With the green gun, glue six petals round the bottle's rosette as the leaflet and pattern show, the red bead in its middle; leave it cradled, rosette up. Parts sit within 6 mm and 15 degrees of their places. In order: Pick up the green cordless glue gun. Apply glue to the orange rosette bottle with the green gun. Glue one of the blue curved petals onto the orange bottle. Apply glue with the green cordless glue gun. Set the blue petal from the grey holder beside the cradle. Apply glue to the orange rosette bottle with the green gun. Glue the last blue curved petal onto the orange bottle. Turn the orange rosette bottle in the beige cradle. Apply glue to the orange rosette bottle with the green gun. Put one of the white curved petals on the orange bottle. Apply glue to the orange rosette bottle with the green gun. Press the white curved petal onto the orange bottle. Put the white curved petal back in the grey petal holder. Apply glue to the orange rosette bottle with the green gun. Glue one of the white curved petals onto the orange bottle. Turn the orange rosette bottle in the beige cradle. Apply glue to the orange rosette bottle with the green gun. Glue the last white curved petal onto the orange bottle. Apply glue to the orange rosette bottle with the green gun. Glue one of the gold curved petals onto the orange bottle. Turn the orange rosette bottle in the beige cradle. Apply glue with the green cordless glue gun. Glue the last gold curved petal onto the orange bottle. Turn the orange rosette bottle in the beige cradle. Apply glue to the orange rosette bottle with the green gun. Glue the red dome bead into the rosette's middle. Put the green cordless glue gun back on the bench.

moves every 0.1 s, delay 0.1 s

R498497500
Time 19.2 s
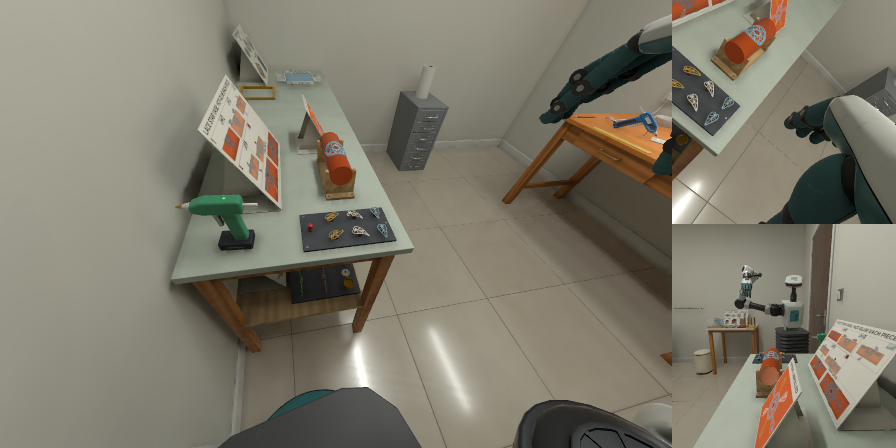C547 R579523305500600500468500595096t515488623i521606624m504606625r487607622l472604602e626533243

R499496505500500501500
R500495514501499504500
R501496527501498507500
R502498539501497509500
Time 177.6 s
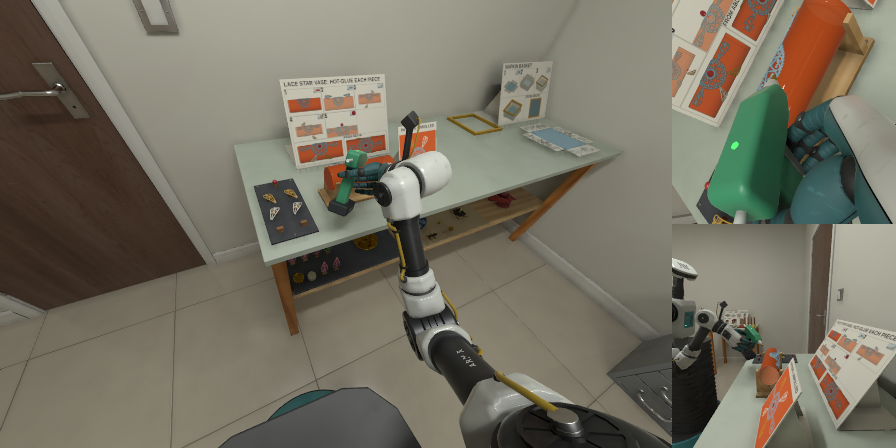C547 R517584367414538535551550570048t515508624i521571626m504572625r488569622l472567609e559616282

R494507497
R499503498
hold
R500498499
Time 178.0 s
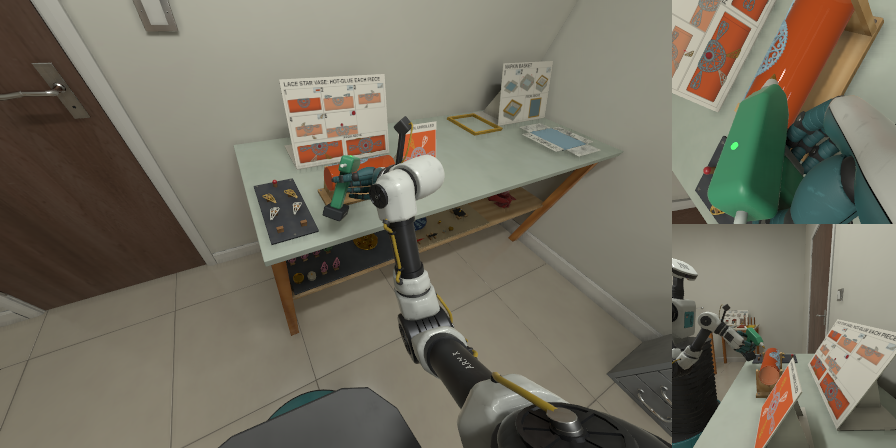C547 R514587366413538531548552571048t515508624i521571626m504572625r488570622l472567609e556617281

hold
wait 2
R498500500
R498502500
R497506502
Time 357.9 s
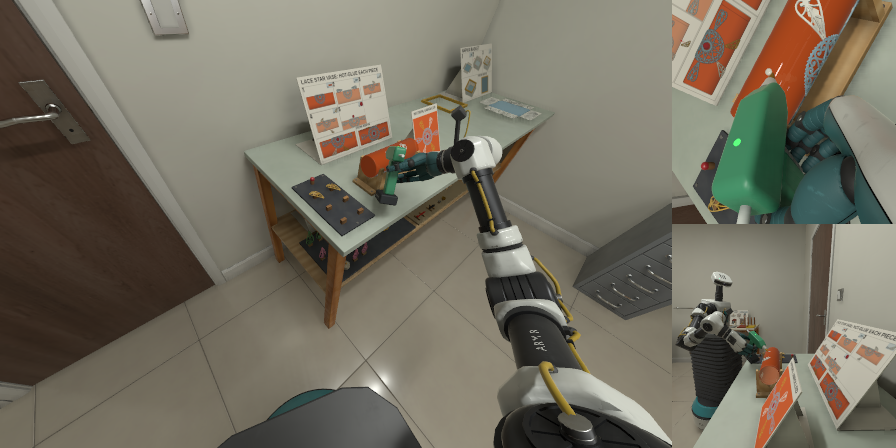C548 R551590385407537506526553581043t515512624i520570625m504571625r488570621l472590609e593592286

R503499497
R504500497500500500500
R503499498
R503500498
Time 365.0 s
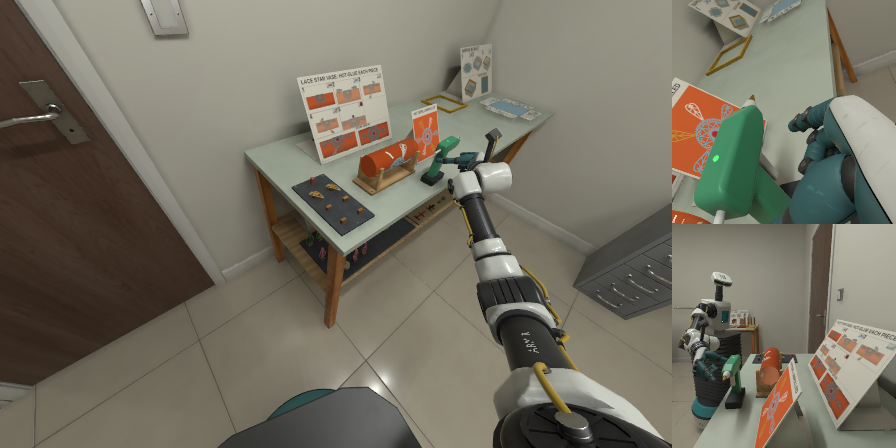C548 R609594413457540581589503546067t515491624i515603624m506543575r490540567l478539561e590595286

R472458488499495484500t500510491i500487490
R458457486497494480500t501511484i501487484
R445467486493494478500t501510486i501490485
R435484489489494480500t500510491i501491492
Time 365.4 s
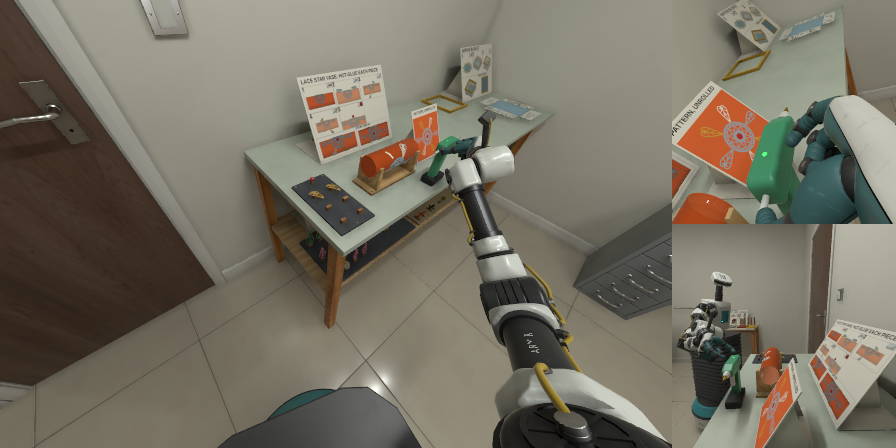C548 R596580409462552577584484552034t516513612i516580612m506544574r490540566l479539560e587596287

R429499493486494483500t499506499i500495499m500500499r500500499l500500499
R426509495485494486500t500501499i500496500m500500499r500501500l500499500
R423510493483493486500t501504498i501495498l500500499
R423509490483492485500t502513495i503486494m500500497r500501498l500500498
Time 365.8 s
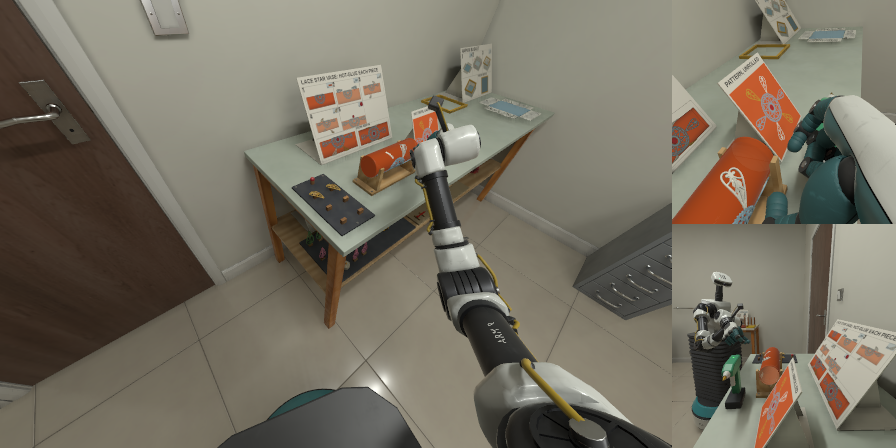C548 R573581407470570564576477561024t516520608i516574609m506544574r490540565l479539559e570600294

R424508488483491485500t500502499i500497499m500500501r500499500l501500500
R424511486483491486500t500497501i499505502r500499501l500500501
R426511486483490486500m500500502
R427515484483489486500
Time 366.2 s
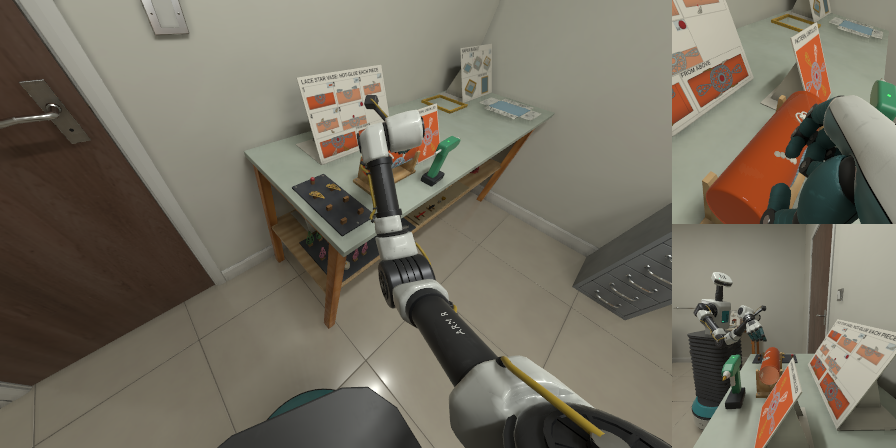C548 R540587401481590540562480575019t517523606i517570607m506543574r490540566l479539559e534597300

R430520482482489486500i500501500
R433528480482490487500
R436534479482490487500
R443537479484490489500
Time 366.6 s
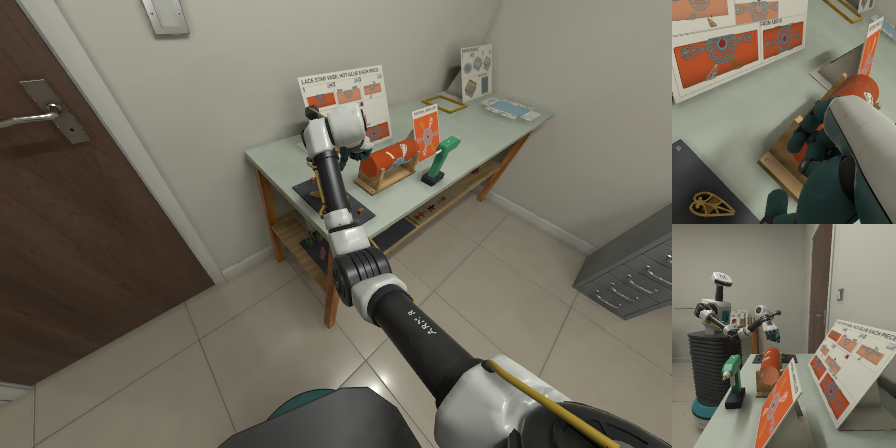C548 R516595395493598517549488586022t517521606i517572608m506543574r490540566l478539560e519593298

R454535482487492491500
R469529487491494494500
R483520492495497497500
R494511496
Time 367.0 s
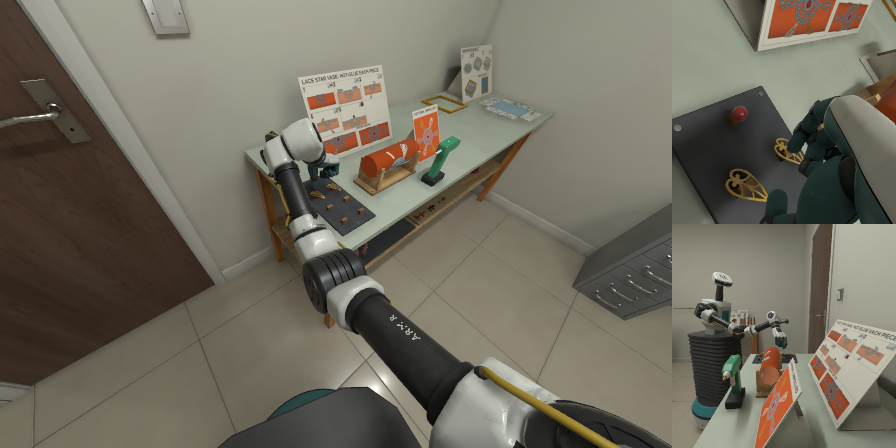C548 R498609388505600498538500592022t517521606i517572608m506543574r490540566l478539560e507590294

R499504498500500500500
hold
hold
R499501499
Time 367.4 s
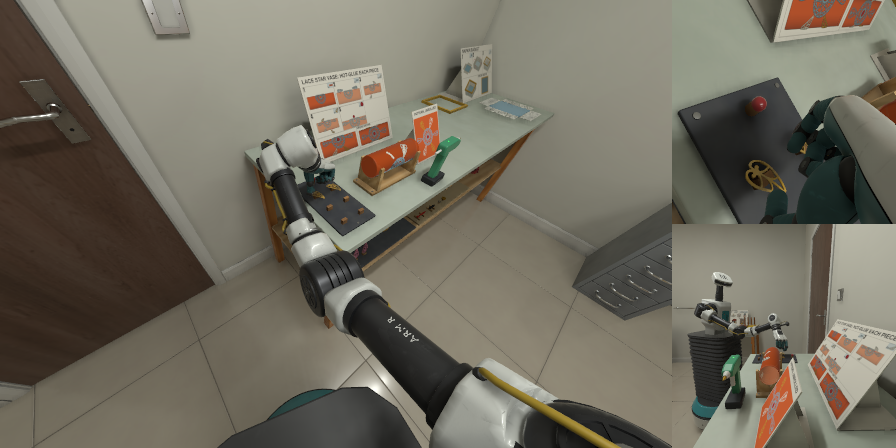C548 R496613387506600497537501593022t517521606i517572608m506543574r490540566l478539560e507590293

R499505499500499499500t500501500
R500511499t500502500i500498500m500500499r500501499l501500499
R500513499m499500500r500501500l501500500
R500511499t500502500m500500499r500500499l501500499
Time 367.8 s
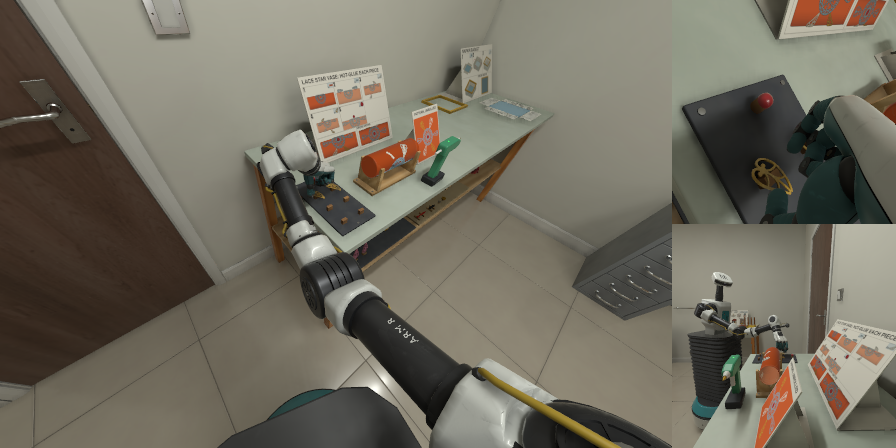C548 R496616387507600496536501593020t517522606i517571607m506544574r490540566l479539559e507591293

R500507499t500500501m500500501r500500501l500500501
R500502499500500500500t500501500i500498500m500500499r500500499l500500499
Rt500499500i500499500m500500501r500500501l500500501
Rt500501500
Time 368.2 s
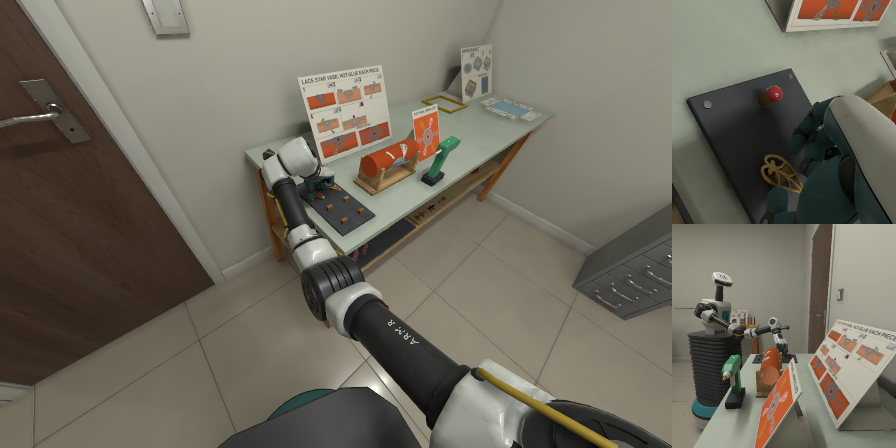C548 R496619387507600496537501593018t517524606i517569608m506543574r490540565l479539559e507592292

Rt501504500i501495500
hold
Rt501504500i501495500
Rt500503500i500495500
Ri500495500
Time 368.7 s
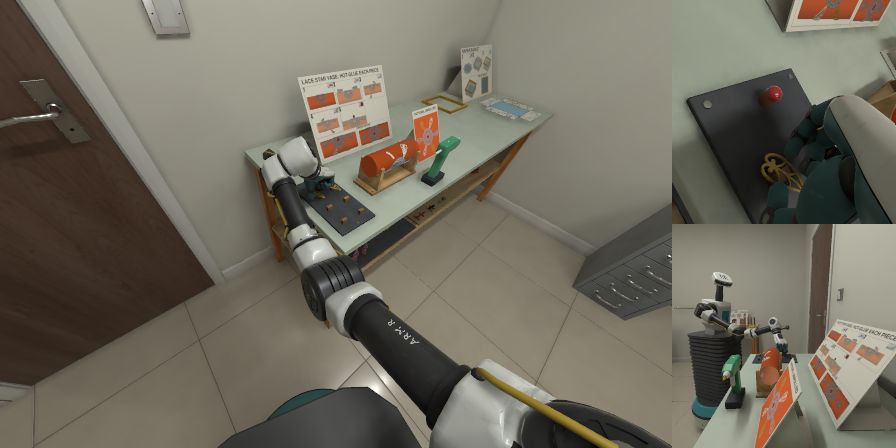C548 R496619387507600496537501593011t518528607i518564608m506543575r490540566l479539560e507592292

Rt500498499i500499499
Rt500500499i501498499m500500498r500500498l500500498
Rm500500497r500500497
Rt500503499i500497499m500500497l501500497
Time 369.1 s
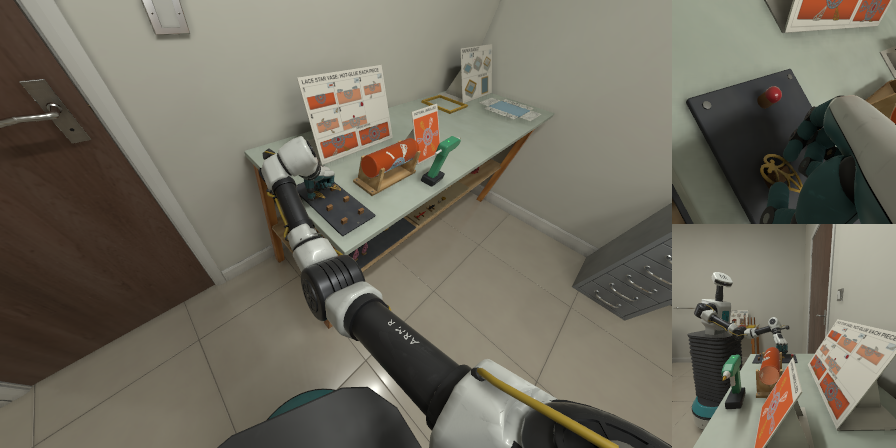C548 R496619387507600496537501593011t517527606i518563607m506543574r490540566l479539560e507592292

Rm500500497r500500497
Rm500500497l501501498
Rt500501499r500501498l500501498
R500496499m500500498r500501498
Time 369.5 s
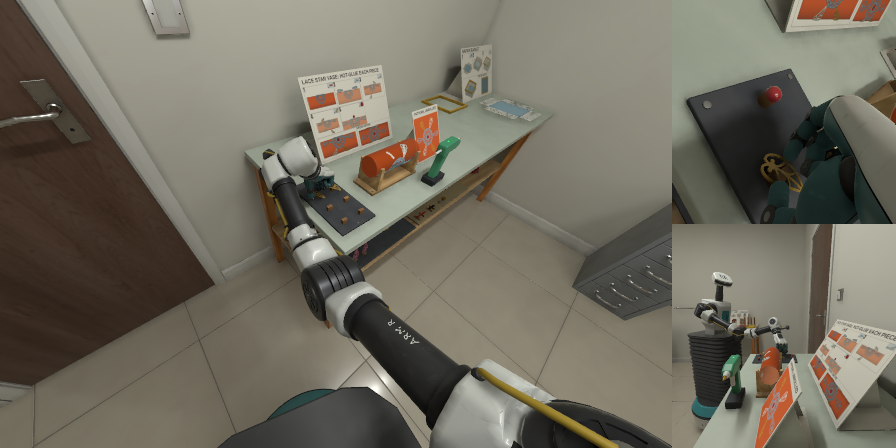C548 R496619387507600496537501593010t517528606i518563608m506543570r490540562l479539556e507592292

R500493499
R504484501
R512474504502501502500
R526463509505501505500
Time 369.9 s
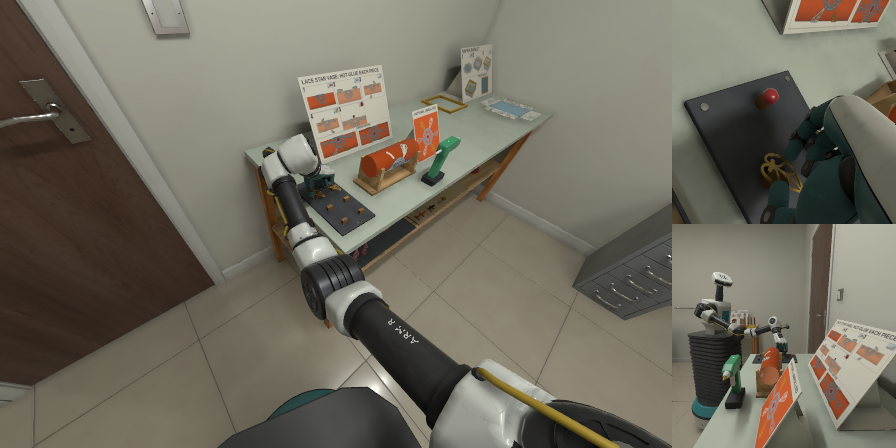C548 R496617387507600496536501593010t518528606i518563608m506543568r490541561l479540555e507591293

R541457514507501507500
R552453518509501509500
R558451519511501510500
R560455518512501510500
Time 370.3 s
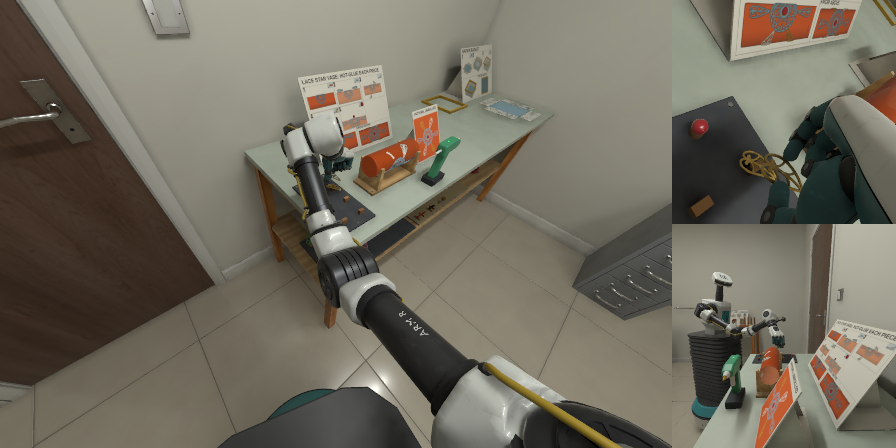C548 R511601393498600505538496592010t518528606i518563608m506543568r490541561l479540555e516591298

R562460519514500510500
R565471521515500510500
R566486524516499511500
R559501523515499511500
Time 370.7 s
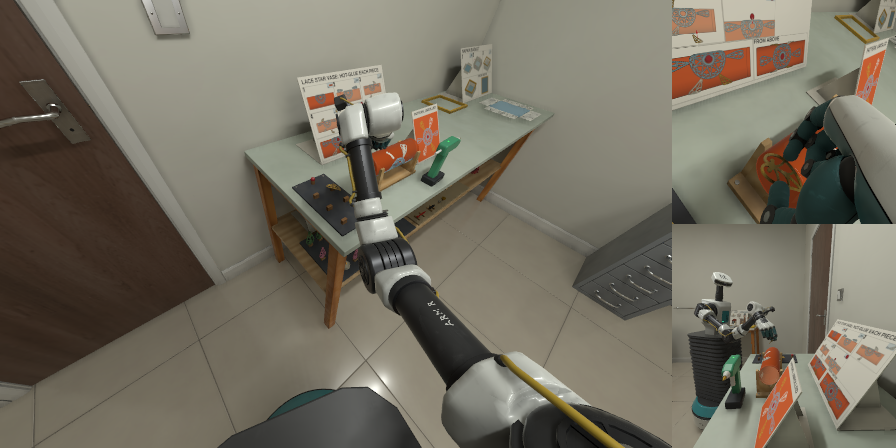C548 R535586402485596523540485590010t518528606i518563608m506543568r490541561l479540555e536591304

R548511520512499509500t500502499
R531514513509499506500
R515513506505499503500
R504508501
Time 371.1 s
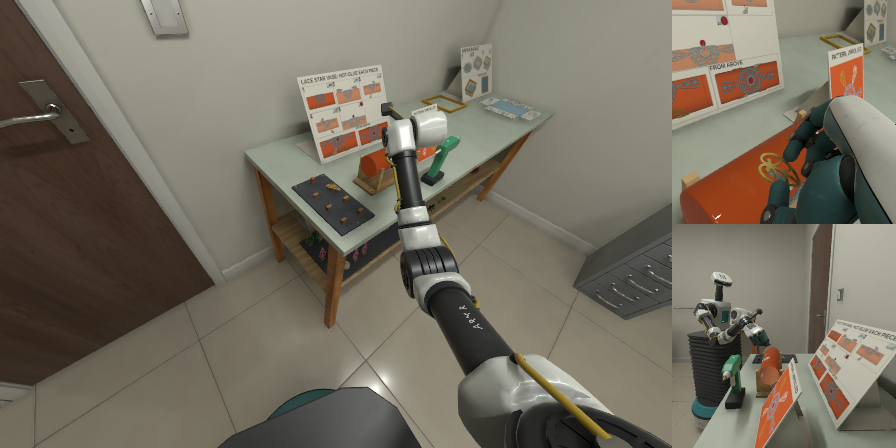C548 R554589411473589538541475588009t518529606i518563608m506543568r490541561l479540555e556595301

hold
hold
hold
R500501499501502502500
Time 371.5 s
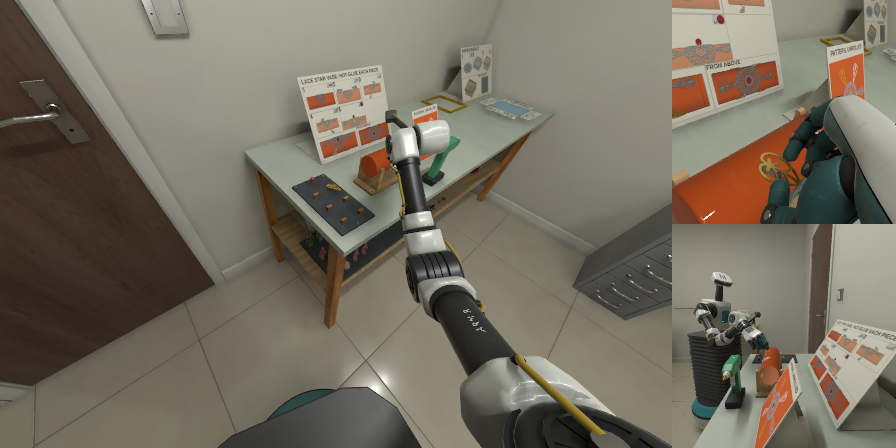C548 R556591411472588539540474588009t518529606i518563608m506543568r490541561l479540555e558596300

R499503499501504504500
R499506499500506507500
R498506500500507508500
R498506500500505506500
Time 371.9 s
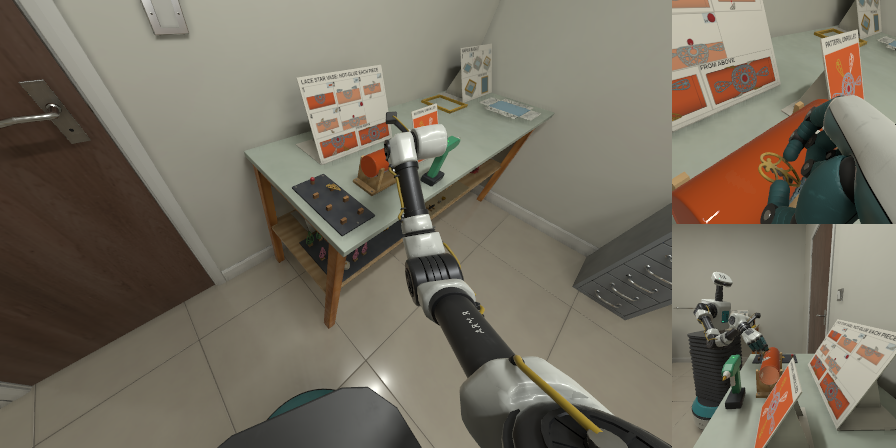C548 R555594412469585541547476585009t518529606i518563608m506543568r490541561l479540555e558597299

R497503500
R498501499500501501500
hold
hold
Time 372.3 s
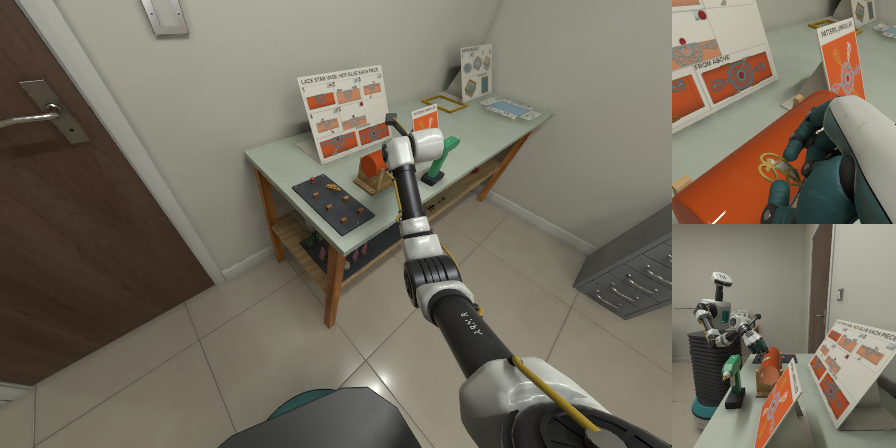C548 R555595412467584543551478583009t518529606i518563608m506543568r490541561l479540555e557598299

hold
hold
R499499499
R499500500
R498501500
hold
R498501500
R498502501
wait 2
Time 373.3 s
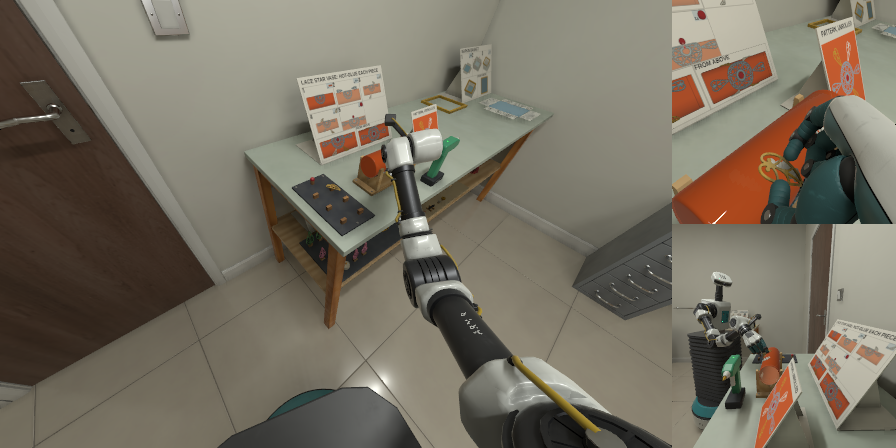C547 R555596413467584543551478583009t518529606i518563607m506543568r490541561l479540555e557598300

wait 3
R498501500500500501500
R499501500501499502500
R499501500501499502500
hold
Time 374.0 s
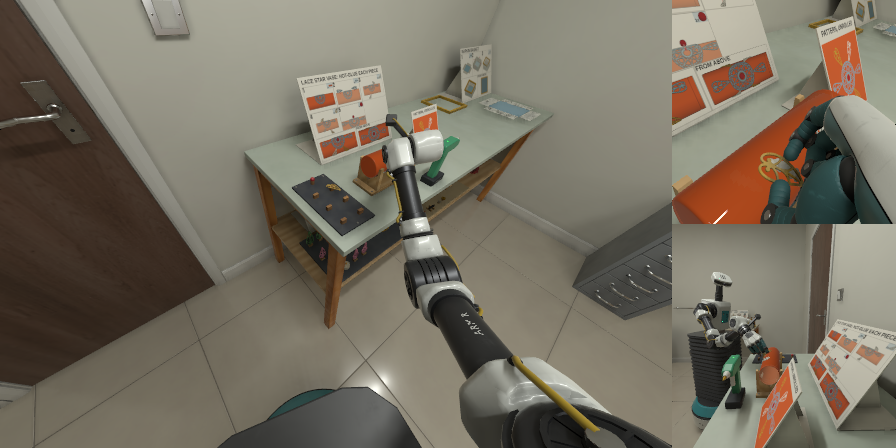C547 R555596413465583544551478583009t518529605i518563607m506543568r490541561l479540555e557598299

R498502500501500501500
hold
R498501500t499500500
hold
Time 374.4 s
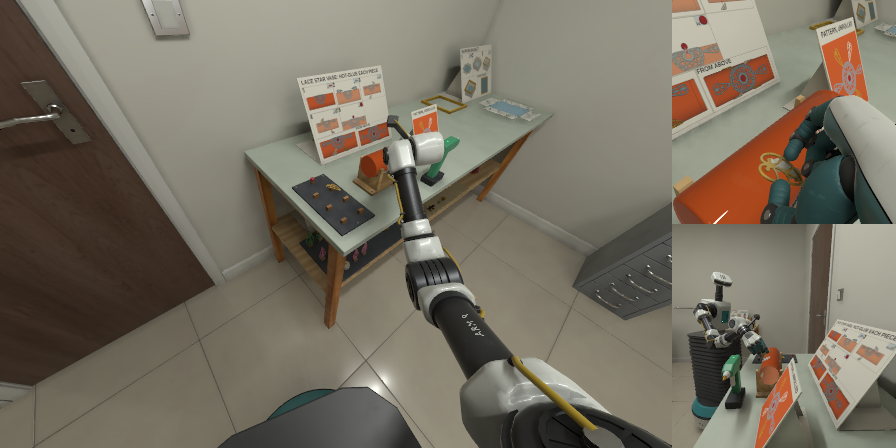C547 R555596413464582545551477583009t518529605i518563607m506543568r490541561l479540555e558599299

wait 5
R499500499
R499499499
Ri500499500
R499499499t500499500i500501500
Rt500496501i500503500
Rt499495500i499505500
Rt499496500
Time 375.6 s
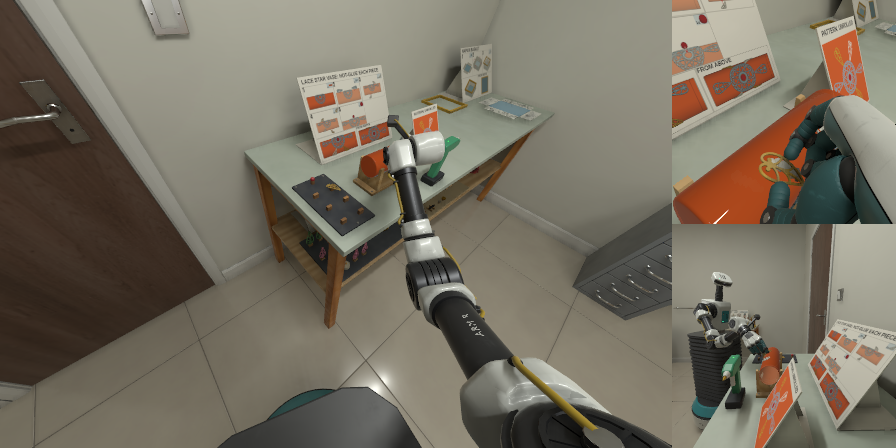C548 R555596412464582544551478583014t517526606i518565607m506543568r490541561l479540555e558599298

Rt500498500
Ri499503501
Rt500501500
R500497498
hold
R501495497
R502492496
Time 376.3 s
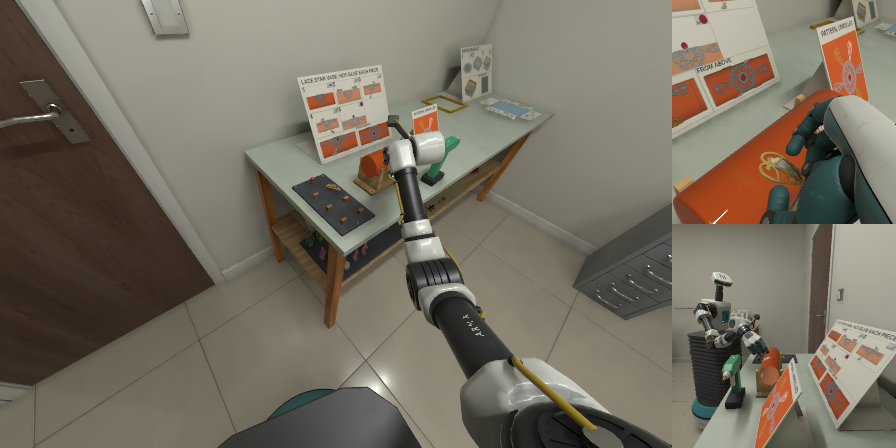C548 R555596412464582544551478583017t517525606i517569607m506543568r490541561l479540555e558599298

R504485495t500499500m500500502r500500502l500500501
R504480494m500500504l500499502
R503479495t500499501m500500505r500499503l500499503
R502483496r500499503
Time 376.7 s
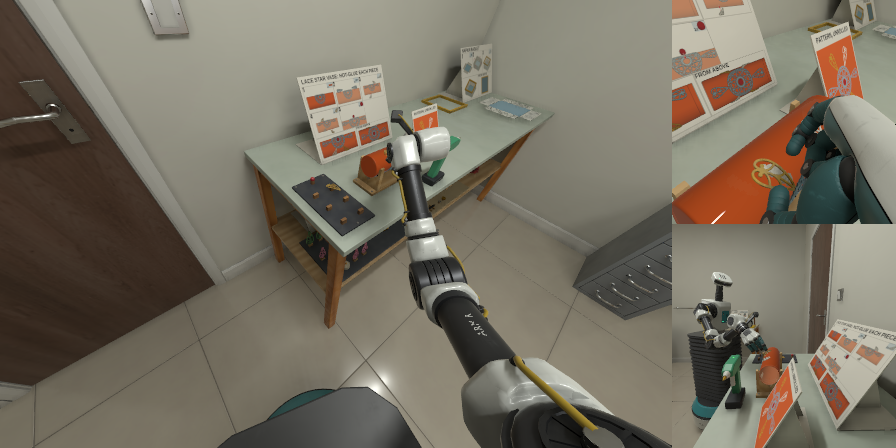C548 R556591411464582545551478583017t517524605i517570608m506543570r490541562l479540556e560598298

R501489497m500500502r500500502l500500502
R500494498i500501500m500500501r500500502
Rm500500501
Rl501500501
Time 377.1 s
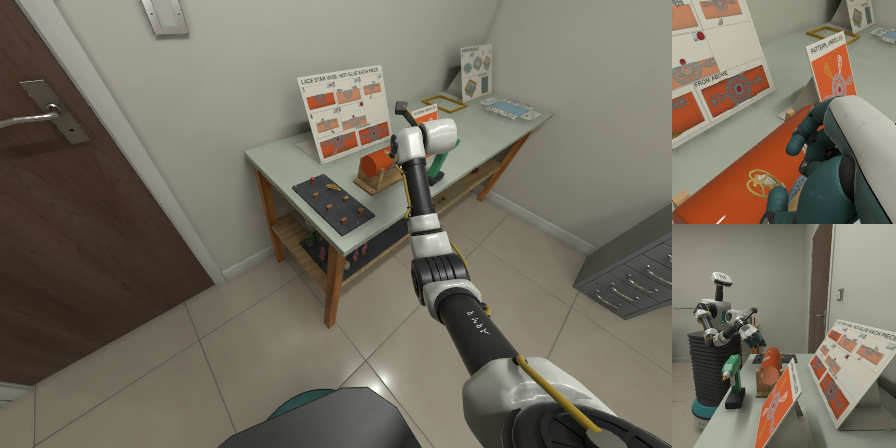C548 R557587410464582544551478583018t517524606i517570608m506543574r490540565l478539559e561597299

hold
R498494497501497499500
R495487495503493496500
R491476491506487493500
R487464487509480489500
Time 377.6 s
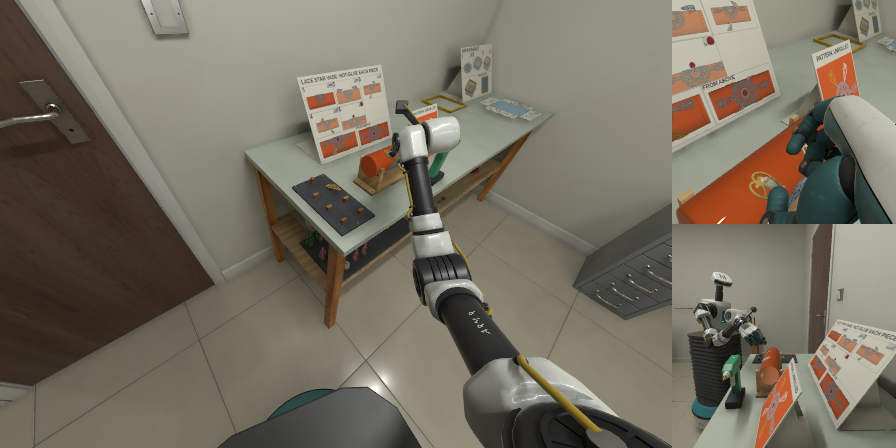C548 R555583408464582544543472586018t517524606i517570608m506543574r490540566l479539560e562596299

R486461486510479489500
R488468489508483491500
R492480493505489494500
R496489496503494497500
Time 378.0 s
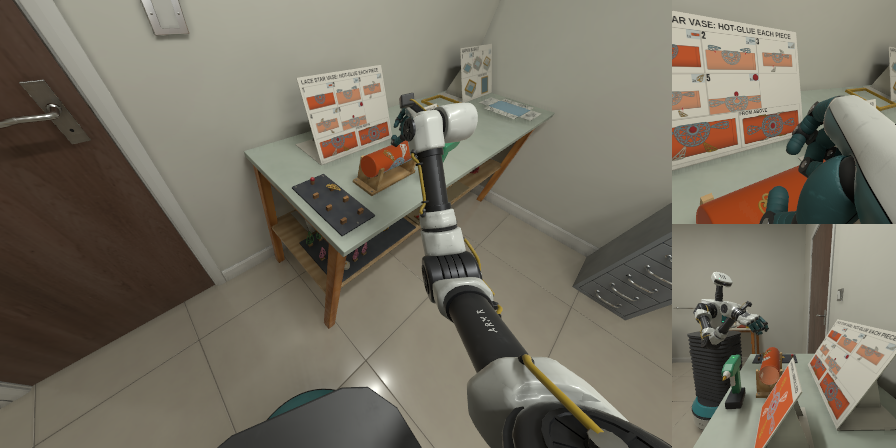C548 R551572405464582545519460590018t517524606i517571608m506543574r490540566l479539560e565595300

hold
hold
hold
B502501498
B506503494
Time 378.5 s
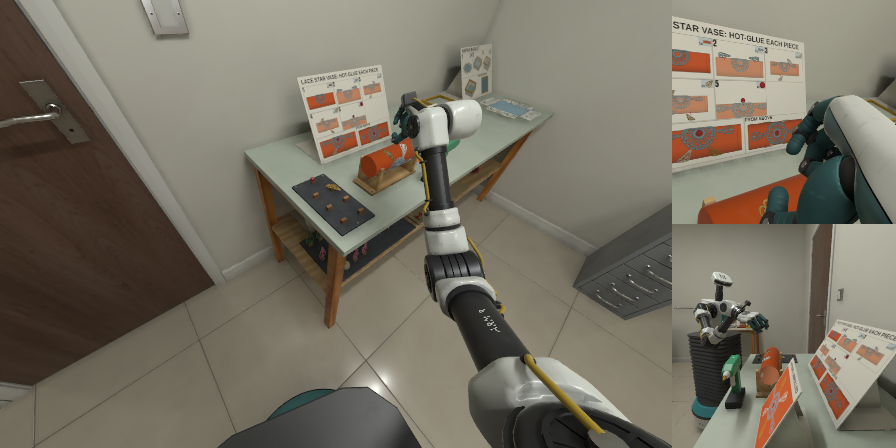C548 R550571404464582545515458589018t517524606i517571608m506543574r490540566l479539560e567594300

B513505487
R498499500 B520508480
B527511474
B533513469
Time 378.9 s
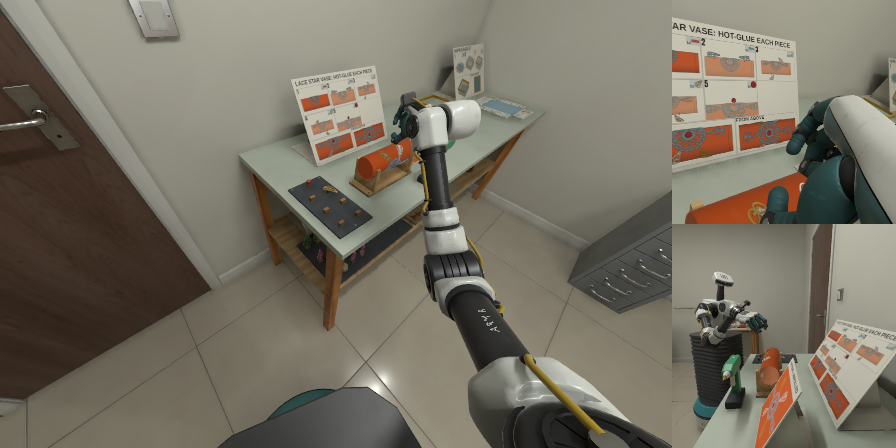C547 R550571405464582545515458589018t517524606i517571608m506543574r490540566l479539560e566594301

B538515464
B541516460
B544517456
B547517454
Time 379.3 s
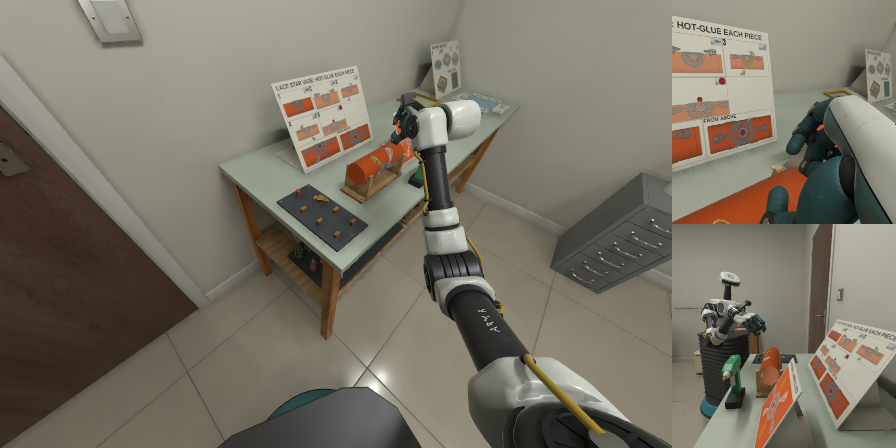C548 R550571405464582545515458589018t517524606i517571608m506543574r490540566l479539560e566594300

B547517455
B547518454
B545517456
B543516458
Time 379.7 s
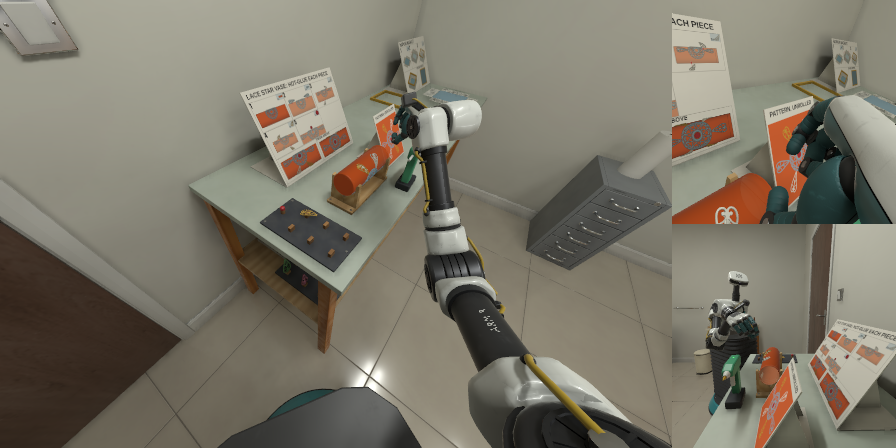C548 R551571405464582545515458589018t517524606i517571608m506543574r490540566l479539560e567594299

B539515462
B534514467
B528511472
B522509478
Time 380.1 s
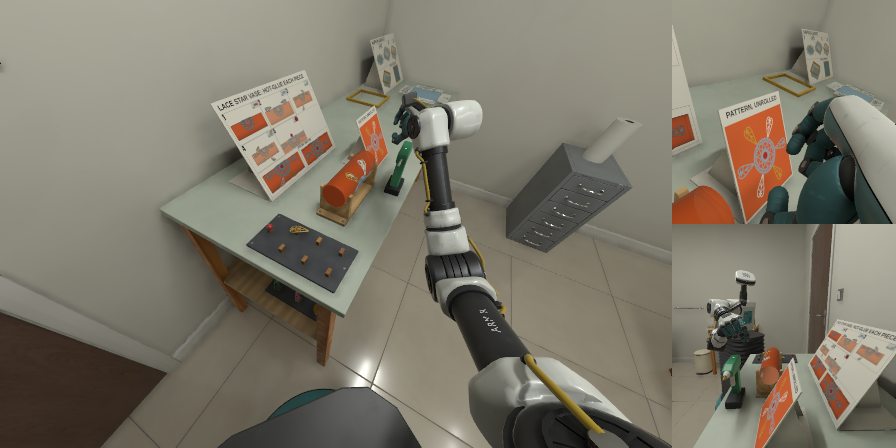C548 R551571404464582545515458590018t517524606i517571608m506543574r490540566l479539560e567594299

B515506485
B508503492
hold
hold
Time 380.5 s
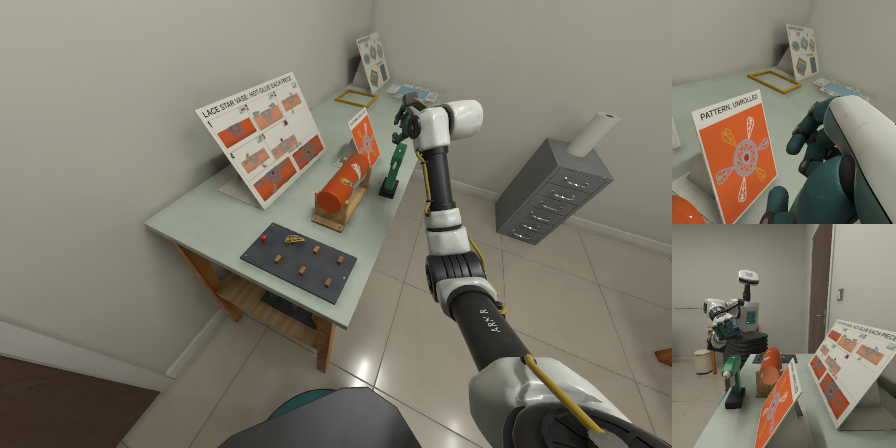C548 R551571404464582545515458589018t517524606i517571608m506543574r490540566l479539560e568594299

hold
hold
hold
hold
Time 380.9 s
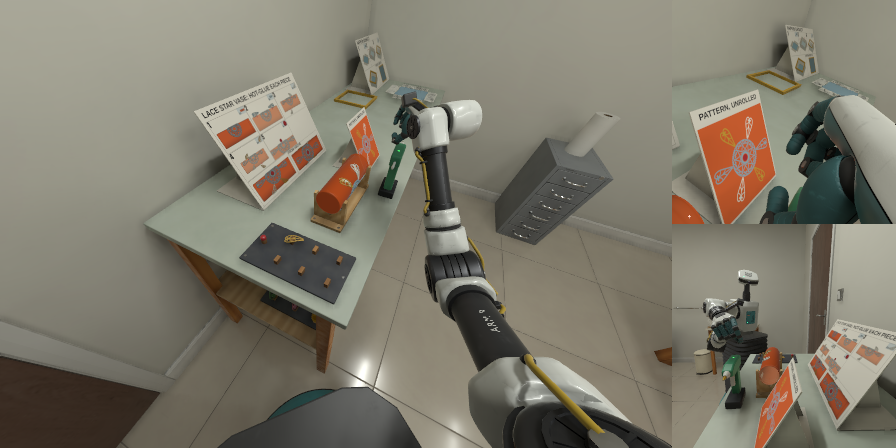C548 R550571404464582545515458589018t517524606i517571608m506543574r490540566l479539560e566594300

hold
hold
Rt500499501i500501502m500500501
Rt501494509i499508511m499501512r500499505l500499501
Rt501482517i501521517m498514535r499501525l501497513
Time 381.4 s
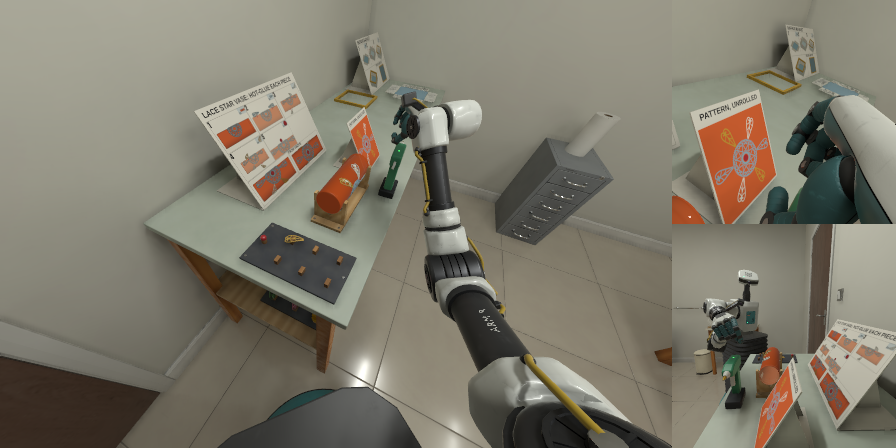C548 R550571404464582545515458589019t517523607i517571609m506543575r490540566l479539560e567594300

Rt501471515i503528513m498537546r496528550l499509537
Rt498472507i504522505m499557536r496561548l493541547
Ri504510501m500543516r498560528l491562529
Rt498492499i502506499m500525502r501535506l494552506
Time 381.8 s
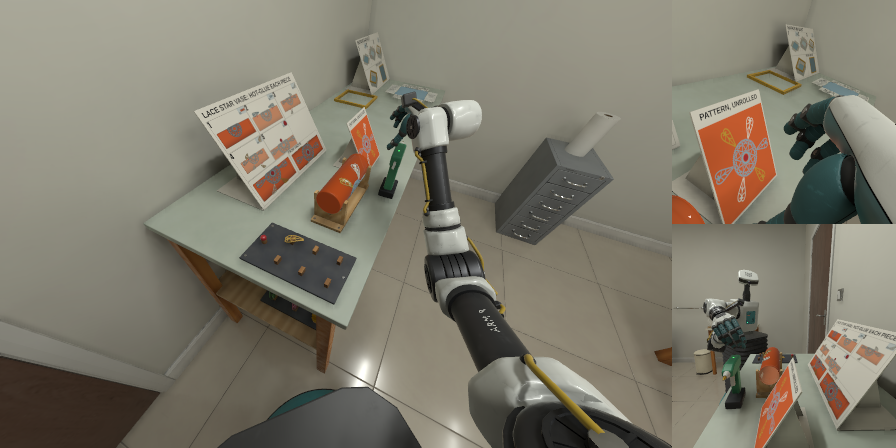C548 R550571404464582545515458589092t516491624i520603625m504594626r486591623l473574610e567594300

Rm500512499r501514499
Rr500508499l501509496
Rm500504500r500506499l500505497
R499498498t500504501i500496501m500497500r500498499l500501499
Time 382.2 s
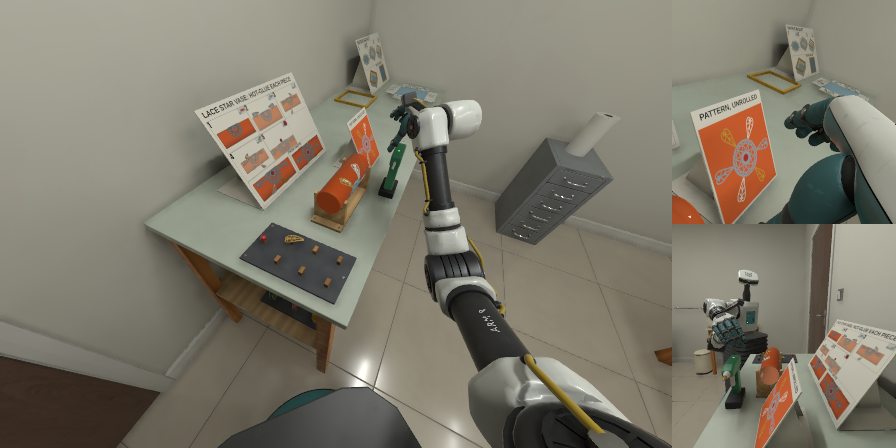C548 R550571404464582545515458589096t515488623i521606624m504606625r487605622l472601604e567594300

R494496492503495498500i500494502m500497500
R487495485507489495500i500497501m500496500l500498501
R477498472513480490500
R469506461519472487500m500499500
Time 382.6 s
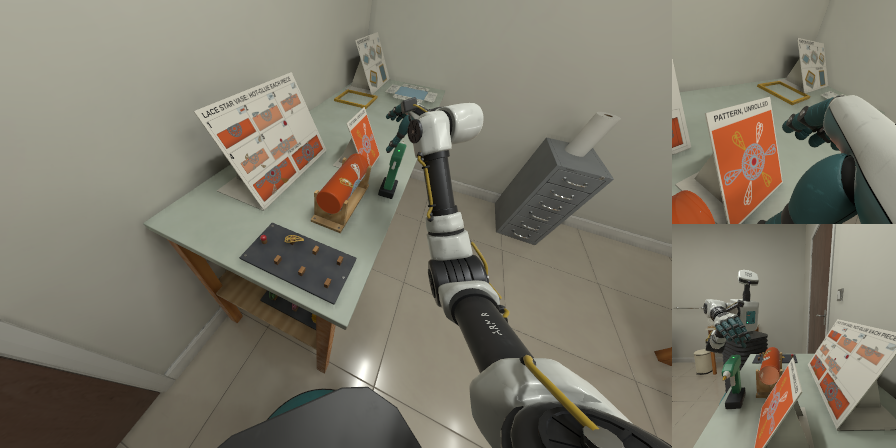C548 R547570401463581546504452588095t516492624i521601626m504602625r487602621l472601604e569595298

R463520453523468485500l501499501
R462532451526467485500
R462541451527470487500
R466543455526475490500l500501499
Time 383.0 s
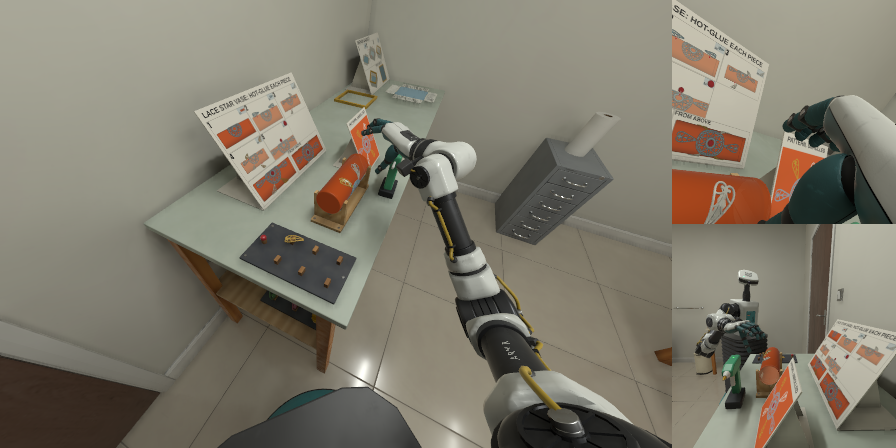C548 R531581382458571556455430556095t515492624i521602625m504602625r487602621l473600605e586606279

R470539466521481494500
R476531480515488497500l499501499
R483521494509493499500l500499501
R490512501
